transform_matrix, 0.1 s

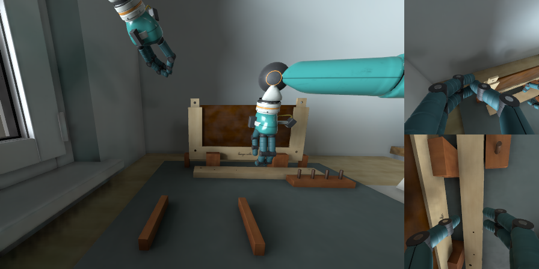R 463 -409 88, 20 -11 -97, -84 49 -23, 38, tips 0 -28 146, 12 27 147, -12 27 147. L 648 -175 362, 51 -61 -60, -79 -62 -4, 0, tips 0 6 145, 12 -3 146, -12 -3 146. Base. Head -29 10. Camera 189 -46 235, 86 -48 -18, -49 -87 0
right matrix: -0.501 -0.842 0.198 0.463 -0.865 0.488 -0.114 -0.409 -0.001 -0.228 -0.974 0.088; gripper: 0.038; thumb: 0.000 -0.028 0.146; index: 0.012 0.027 0.147; middle: -0.012 0.027 0.147
left matrix: 0.344 -0.787 0.512 0.648 -0.495 -0.616 -0.613 -0.175 0.798 -0.042 -0.601 0.362; gripper: 0.000; thumb: 0.000 0.006 0.145; index: 0.012 -0.003 0.146; middle: -0.012 -0.003 0.146
base: 0.000 0.000 0.000
head: -0.513 0.180

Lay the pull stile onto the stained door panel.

right matrix: -0.509 -0.838 0.196 0.464 -0.861 0.496 -0.116 -0.410 0.000 -0.228 -0.974 0.081; gripper: 0.049; thumb: 0.000 -0.034 0.146; index: 0.012 0.032 0.147; middle: -0.012 0.032 0.147
left thumb: 0.000 0.006 0.144; index: 0.012 -0.002 0.146; middle: -0.012 -0.002 0.145
